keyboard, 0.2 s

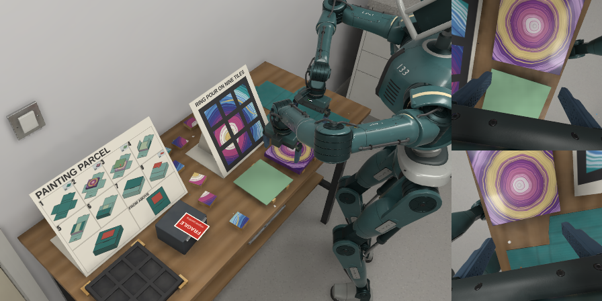R 304 1024 1157, -7 99 -11, -79 1 61, 110. L 193 1023 1005, 8 99 13, 80 1 -60, 110. Base. Camera 1129, 0 71 70, 100 0 0

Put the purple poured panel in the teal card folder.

R> f33 s1 L> f34 w2 i1
